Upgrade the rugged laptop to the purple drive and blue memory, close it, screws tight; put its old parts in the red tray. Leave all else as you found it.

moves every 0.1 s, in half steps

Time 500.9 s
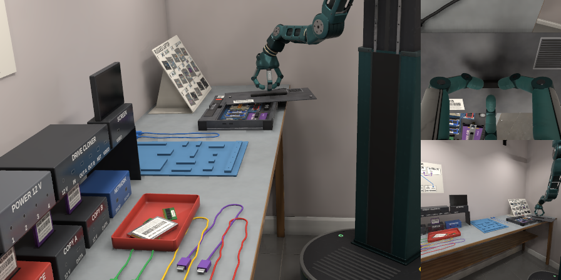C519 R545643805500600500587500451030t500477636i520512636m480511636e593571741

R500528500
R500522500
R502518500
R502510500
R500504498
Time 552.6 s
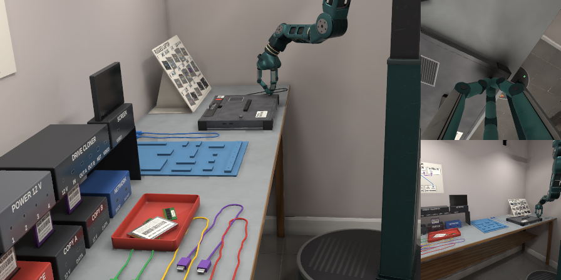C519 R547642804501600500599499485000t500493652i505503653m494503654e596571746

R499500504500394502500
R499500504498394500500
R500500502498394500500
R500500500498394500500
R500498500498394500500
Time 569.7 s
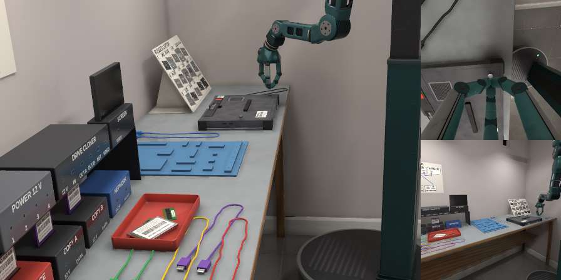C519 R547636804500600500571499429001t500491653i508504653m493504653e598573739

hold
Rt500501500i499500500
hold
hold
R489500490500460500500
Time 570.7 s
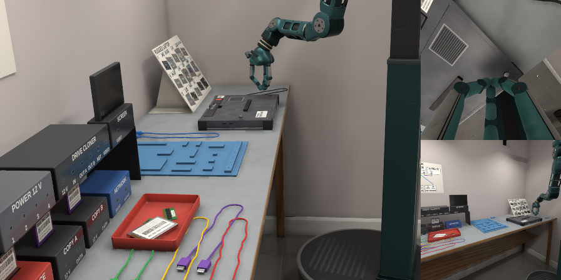C519 R538636798500600500599500515002t500491653i508505653m492504653e594571746

R467500477498404500500
R465500476498404500500
R463500476498404500500
R463498478498404502500
R463498476498404502500
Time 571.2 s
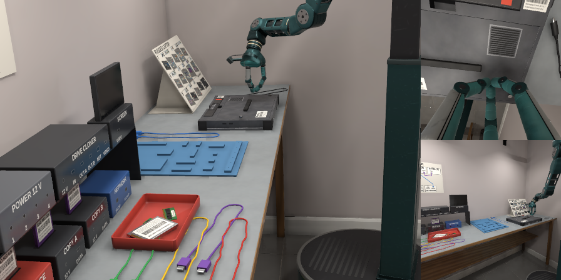C519 R528636792500600500548500588002t500491653i508505653m492504653e581564758

R466500472500404500500
R466500470500406500500
R466498468500406500500
R469498465500404500500
R469498463500404500500
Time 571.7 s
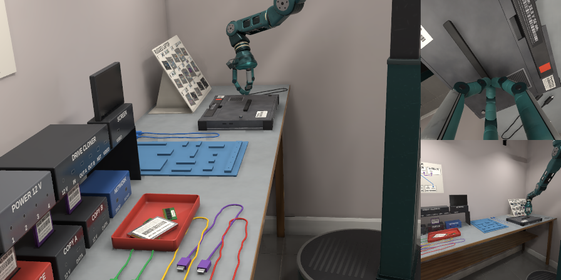C519 R520636783500600500460500592002t500491653i508505653m492504653e562551763

R465496466502406502500
R462494468503406505500
R469496465504406503500
R478498460502408500500
R487500453501408496500
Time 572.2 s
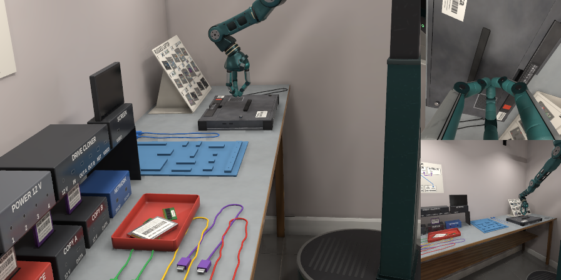C519 R511635773497600501403497526002t500491653i508505653m492504653e548542756

R496502449499408494500
R494502450499406496500
R491502454500406498500
R491500454500406500500
R493500452500404500500
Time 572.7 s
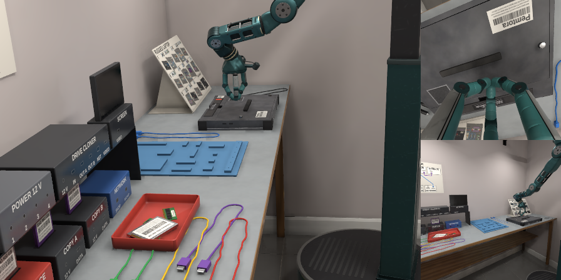C519 R509635760500600499420500440002t500491653i508505653m492504653e555555739

R495500453500404500500
R497500455500406502500
R499500455500406502500
R503500454500404500500
R505500454500404500500
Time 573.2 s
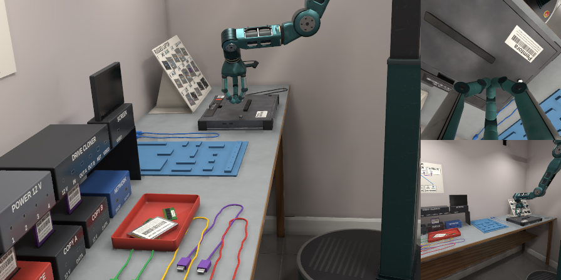C519 R509635747501600500498500400002t500491653i508505653m492504653e571566728

R507500457500404502500
R509500457500404502500
R508500459500406502500
R508500459498406500500
R506500460498404500500
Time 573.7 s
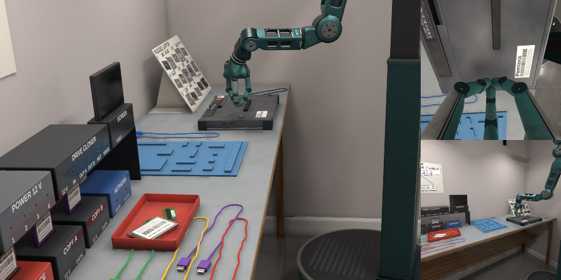C519 R511635735501600500578499438002t500491653i508505653m492504653e589572726

R506500462498404502500
R505498466500412502500
R503498480500446502500
hold
R500502500498498500500
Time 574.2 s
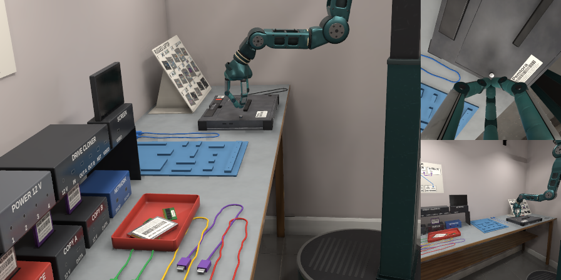C519 R512635730500600500599500484002t500491653i508505653m492504653e595573727

hold
R500504502
R504518501500500498500
R504532501500498498500
R502532500
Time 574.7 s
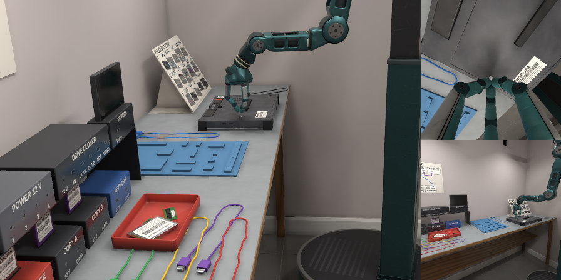C519 R512639730501600500599499485002t500491653i508505653m492504653e595573727

R500524500
R500518500
R502516500500506500500
R502510500500534500500
R502504498500564500500
